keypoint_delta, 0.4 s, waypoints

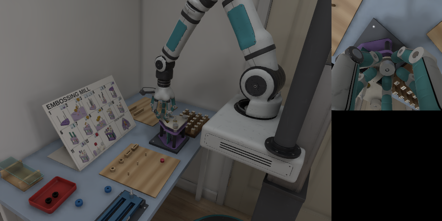R 12 543 997, 0 100 -1, 67 0 75, 35, tips 0 -26 146, 25 -8 146, 15 20 147, -15 20 146, -25 -8 146. Base. Camera 686, 2 46 89, 100 -5 0

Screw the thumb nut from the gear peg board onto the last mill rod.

R499500500545500482458500518t500500500i500500500m500500500r500500500l500499500 B500500500
